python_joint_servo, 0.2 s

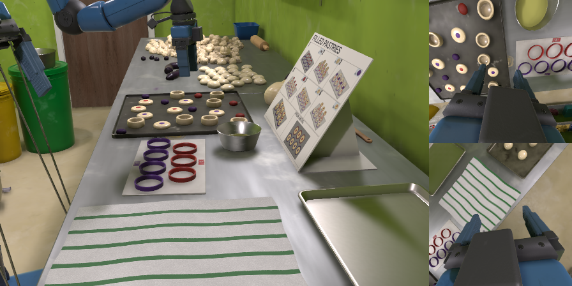R joints 45 -3 132 9 -96 -13, 395 -476 302, 50 -27 -82, -48 -88 0, 94. L joints -1 12 100 0 -108 -6, 514 205 187, 7 -1 -100, -13 -99 0, 63. Torso joints 833. Base. Camera 739 -1015 456, -12 92 -37, 99 12 -1
right.servo_j([0.782, -0.052, 2.310, 0.160, -1.675, -0.219])
right.gripper.move(0.094)
left.servo_j([-0.024, 0.205, 1.739, 0.008, -1.878, -0.099])
left.gripper.move(0.063)
torso.move(0.833)
base.move(0.000, 0.000, 0.000)

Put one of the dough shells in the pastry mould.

right.servo_j([0.801, -0.040, 2.286, 0.173, -1.669, -0.231])
left.servo_j([-0.043, 0.208, 1.739, 0.000, -1.881, -0.083])
base.move(-0.011, 0.029, 0.052)
